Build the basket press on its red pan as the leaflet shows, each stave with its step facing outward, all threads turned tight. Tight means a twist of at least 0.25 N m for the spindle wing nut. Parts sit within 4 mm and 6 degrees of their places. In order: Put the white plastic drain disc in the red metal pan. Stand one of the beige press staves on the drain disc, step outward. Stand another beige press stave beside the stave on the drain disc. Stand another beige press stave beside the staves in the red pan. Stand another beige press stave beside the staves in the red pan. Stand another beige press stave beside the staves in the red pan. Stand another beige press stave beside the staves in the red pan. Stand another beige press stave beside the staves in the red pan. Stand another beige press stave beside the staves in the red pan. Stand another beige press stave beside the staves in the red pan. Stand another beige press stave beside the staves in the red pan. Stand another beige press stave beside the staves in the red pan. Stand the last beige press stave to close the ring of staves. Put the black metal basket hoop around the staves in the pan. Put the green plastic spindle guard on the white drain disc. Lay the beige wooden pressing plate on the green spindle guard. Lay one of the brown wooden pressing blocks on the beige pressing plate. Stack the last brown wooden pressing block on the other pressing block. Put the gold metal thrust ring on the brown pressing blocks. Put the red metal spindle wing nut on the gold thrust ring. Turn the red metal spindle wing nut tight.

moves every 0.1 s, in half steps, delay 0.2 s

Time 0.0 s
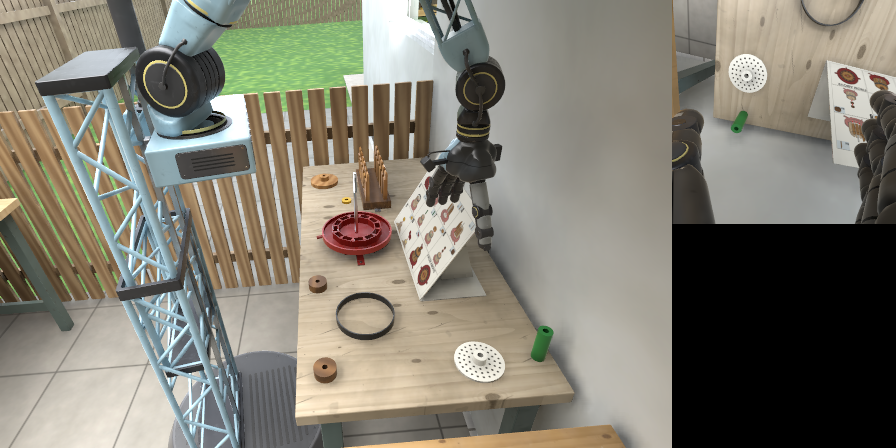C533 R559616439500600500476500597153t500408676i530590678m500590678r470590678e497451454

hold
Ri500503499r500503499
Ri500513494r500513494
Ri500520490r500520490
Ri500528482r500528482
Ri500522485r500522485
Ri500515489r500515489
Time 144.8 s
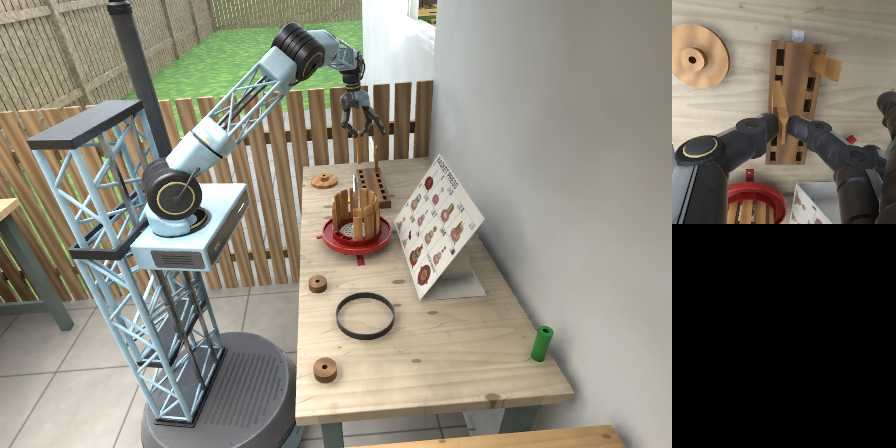C533 R509646653509600502599491512003t500484675i530595676m500511677r470596676e467547546

R478468377498486502500e477432395
R478472377498486502500e473440397
R480474377498486502500e463442399
R478474379498486502500e457446407
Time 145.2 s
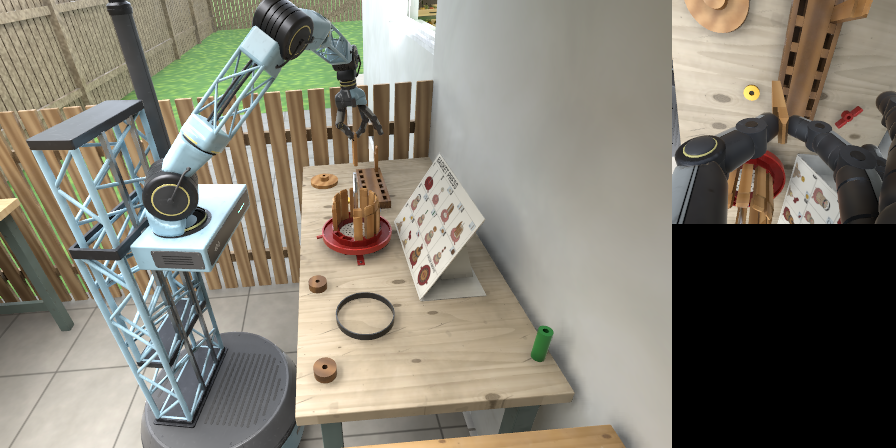C533 R504638628509600503597490522003t500484675i530595676m500511677r470594676e462530523

R479474387498486504500
R481478395498488504500
R483480400498490502500
R483480404498490502500e446466436
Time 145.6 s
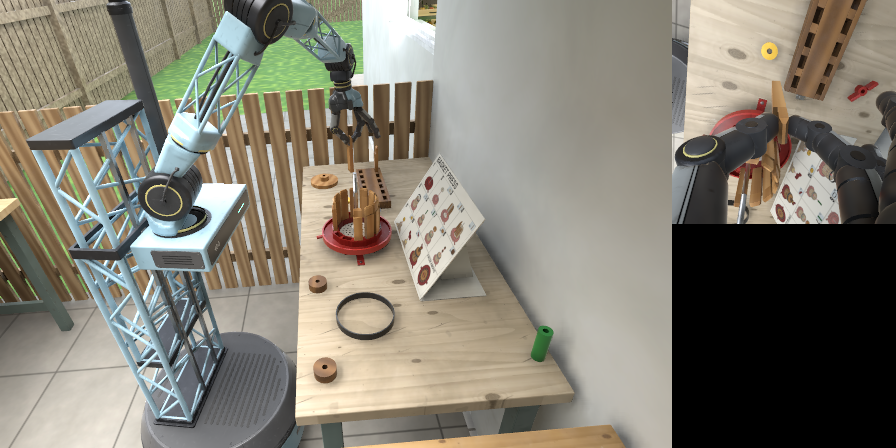C533 R500632602509600504594491532003t500484675i530595676m500511677r470594676e452517502

R485480408498490502500e440466444
R485482408498490502500e419460468
R483482410498490502500e398454491
R483482410498490502500e388456507
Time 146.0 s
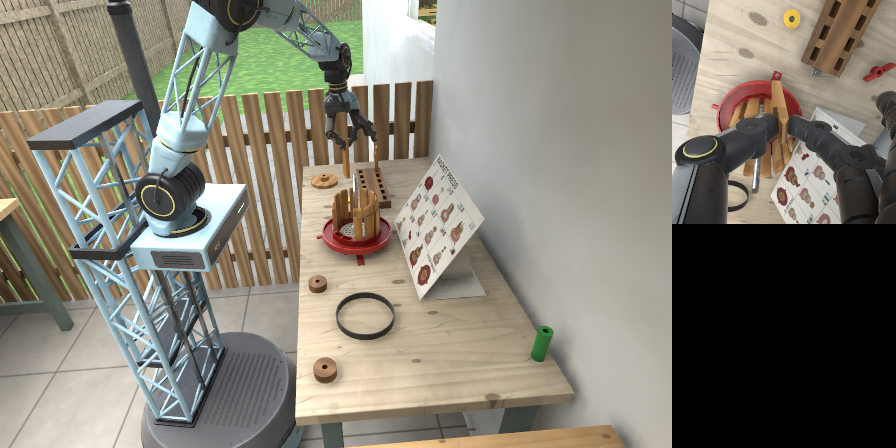C533 R496628582508600504591491540003t500484675i530595676m500511677r470594676e439509489

R485482408500490500500e388462517
R485484406500490500500e396470515
R483488404498490500500e408478513
R485494406498490502500
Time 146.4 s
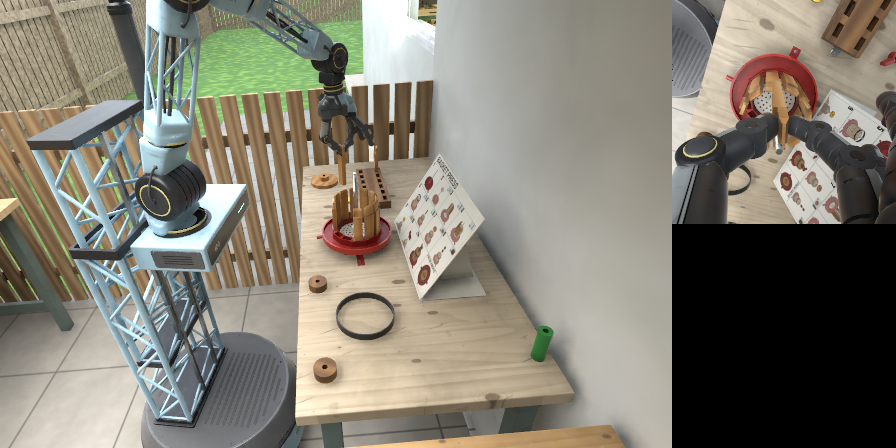C533 R493625562507600504588491547003t500484675i530595676m500511677r470594676e415499489

R486502418498490502500
R488510436498492500500
R493516462498494500500
R497516482
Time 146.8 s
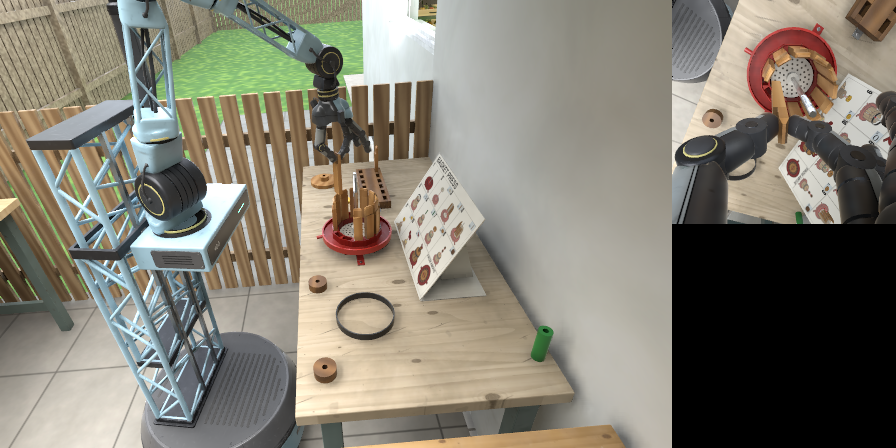C533 R489623543507600505584492554003t500484675i530595676m500511677r470594676e397495492

R500510494
hold
hold
hold
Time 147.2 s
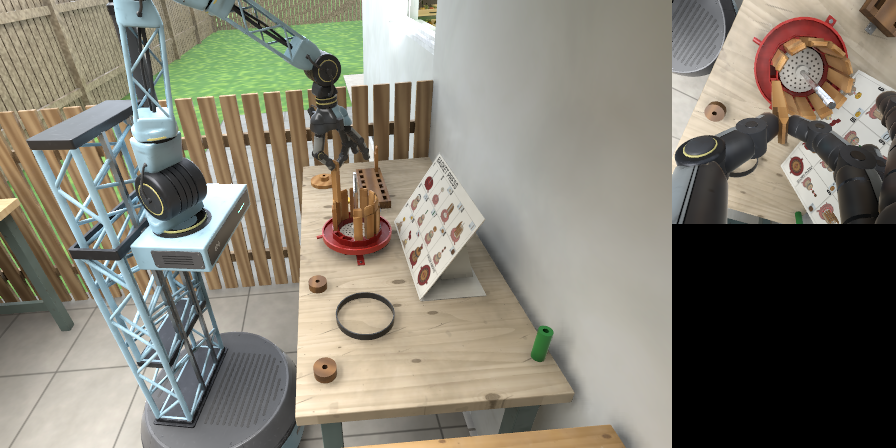C533 R488626538507600505583492556003t500484675i530595676m500511677r470594676e396495493

R500520500
R498542500
R500570500
R500588500
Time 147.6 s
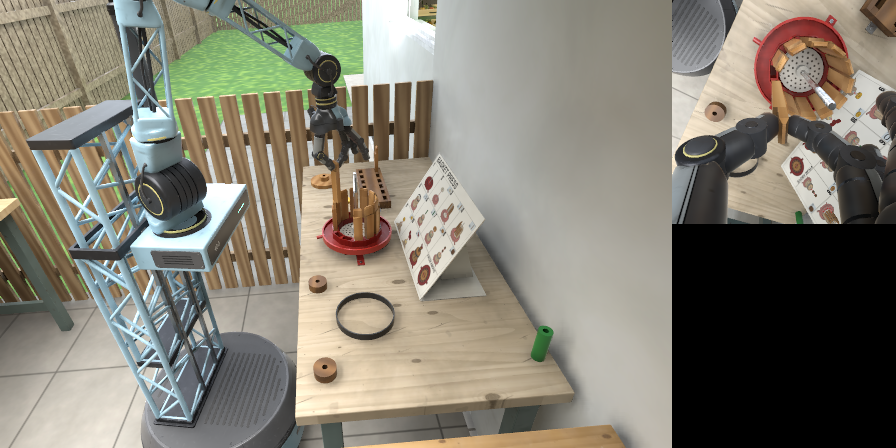C533 R488628538507600504583492556003t500484675i530595676m500511677r470594676e397495492

R498598500
R498596500
R498578502
R498558500
